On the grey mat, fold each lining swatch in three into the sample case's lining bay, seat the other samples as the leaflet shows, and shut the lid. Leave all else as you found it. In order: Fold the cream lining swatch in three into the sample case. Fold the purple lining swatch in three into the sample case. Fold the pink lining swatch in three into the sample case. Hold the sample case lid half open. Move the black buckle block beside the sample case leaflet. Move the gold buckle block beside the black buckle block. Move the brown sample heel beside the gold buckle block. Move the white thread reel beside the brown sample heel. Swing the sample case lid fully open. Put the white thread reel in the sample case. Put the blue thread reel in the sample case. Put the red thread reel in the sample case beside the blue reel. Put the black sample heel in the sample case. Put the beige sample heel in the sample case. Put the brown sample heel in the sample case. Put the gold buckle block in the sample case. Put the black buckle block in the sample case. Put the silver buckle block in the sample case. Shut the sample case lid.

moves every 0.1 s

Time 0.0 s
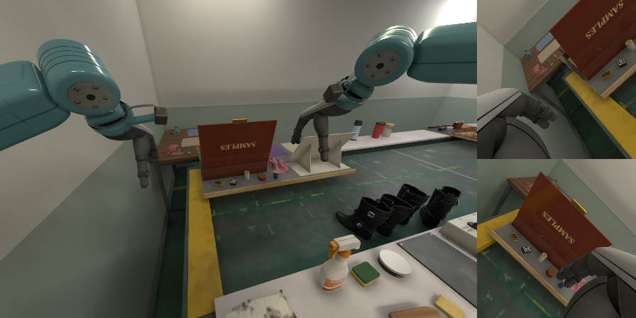C527 R548541349500600500472500596096t515488623i521606624m504606625e608498276 L447549334500600500528500404096t515512623i521394624m504394625e398526269 E484527

hold
E508502
E530506
E561512
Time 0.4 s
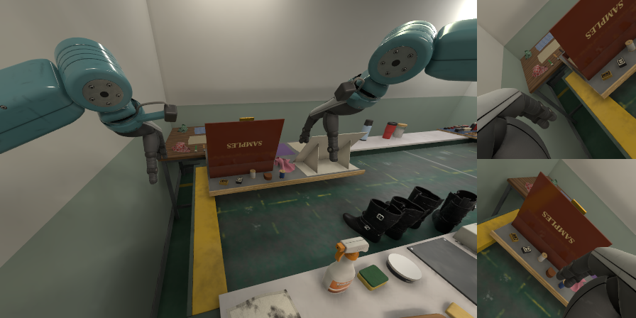C528 R556540345500600500479500598096t515488623i521606624m504606625e611498268 L454548337500600500521500402096t515512623i521394624m504394625e402526276 E488528

E594518
E620523
E638526
E644528
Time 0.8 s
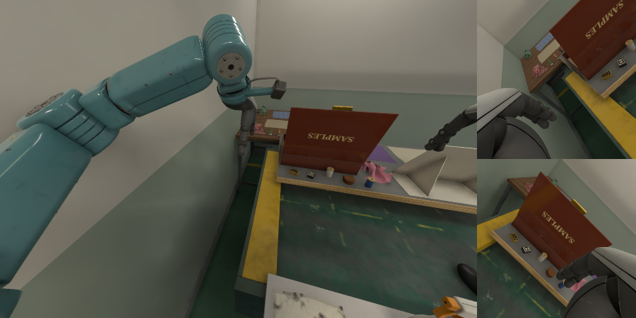C534 R607538303500600500531500595096t515488623i521606624m504606625e617495208 L516546347500600500469500405096t515512623i521394624m504394625e439524320 E518534

E639527
E622523
E595518
E561512
